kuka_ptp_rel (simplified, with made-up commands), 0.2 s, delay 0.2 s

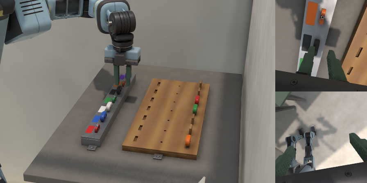R joints 28 127 27 123 -45 89 -138, 330 -320 332, 0 0 -100, 0 -100 0, 110. L joints -36 72 62 130 -98 94 -33, 294 483 73, 0 0 -100, 83 55 0, 26. Torso joints 400. Base. Camera 1327 -463 720, -64 63 -44, 70 72 1

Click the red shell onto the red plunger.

R: PTP_REL {A1 0.05, A2 -0.03, A3 -0.02, A4 0.03, A5 0.00, A6 0.02, A7 0.01}
L: PTP_REL {A1 0.56, A2 7.02, A3 -2.77, A4 -10.89, A5 2.28, A6 -3.82, A7 -4.53}
